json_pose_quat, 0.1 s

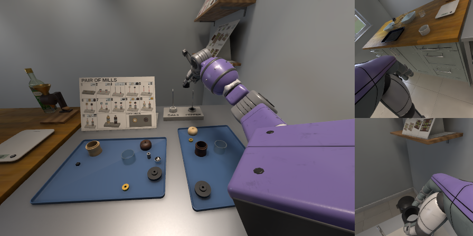R 561 -689 1136, 64 0 -77, 1 -100 1, 22, tips 13 21 124, 14 70 125, 6 46 63, -10 43 55. L 328 498 1136, 0 0 -100, -100 0 0, 96, tips 15 12 123, 21 -106 124, 4 -106 125, -13 -107 122. Base. Head -52 31. Camera 140 -71 1343, 53 -67 -51, -78 -62 0
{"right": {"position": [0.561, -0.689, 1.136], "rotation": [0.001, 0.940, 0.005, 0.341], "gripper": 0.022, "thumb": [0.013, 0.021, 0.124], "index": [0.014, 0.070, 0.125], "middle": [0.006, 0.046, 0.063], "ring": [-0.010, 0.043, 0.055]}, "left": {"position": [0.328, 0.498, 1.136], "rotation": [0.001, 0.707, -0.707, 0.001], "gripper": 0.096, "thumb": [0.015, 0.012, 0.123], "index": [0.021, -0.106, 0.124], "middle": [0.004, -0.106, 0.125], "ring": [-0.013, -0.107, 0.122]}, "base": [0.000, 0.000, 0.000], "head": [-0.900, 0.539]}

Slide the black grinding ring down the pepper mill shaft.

{"right": {"position": [0.554, -0.729, 1.146], "rotation": [0.013, 0.939, -0.014, 0.344], "gripper": 0.007, "thumb": [0.015, 0.036, 0.121], "index": [0.017, 0.055, 0.122], "middle": [0.006, 0.045, 0.063], "ring": [-0.010, 0.042, 0.056]}, "head": [-0.898, 0.539]}
